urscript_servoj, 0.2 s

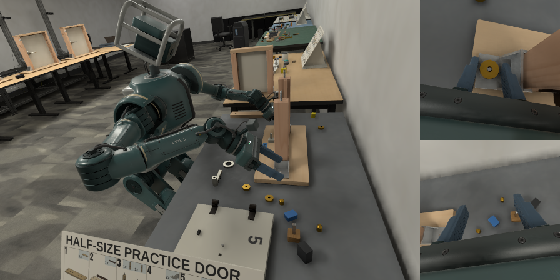R joints 106 77 -104 124 50 -52 57, 525 -309 951, 81 7 -58, 9 -100 1, 75. L joints 22 58 -32 117 33 -62 42, 518 296 787, 71 -5 -71, -6 -100 1, 37. Torso joints 282. Base. Camera 568 -900 1378, -32 82 -48, 95 29 -14
servoj([1.8486, 1.3487, -1.8222, 2.1692, 0.8723, -0.9045, 0.9970]) # right
rq_move(82) # right
servoj([0.3866, 1.0097, -0.5618, 2.0411, 0.5718, -1.0754, 0.7333]) # left
rq_move(170) # left
set_torso([0.282])
set_base([0.000, 0.000, 0.0000])

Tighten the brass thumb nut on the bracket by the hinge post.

servoj([0.3863, 1.0195, -0.5628, 2.0379, 0.5897, -1.0574, 0.7151]) # left
rq_move(205) # left
set_base([0.000, 0.000, 0.0001])
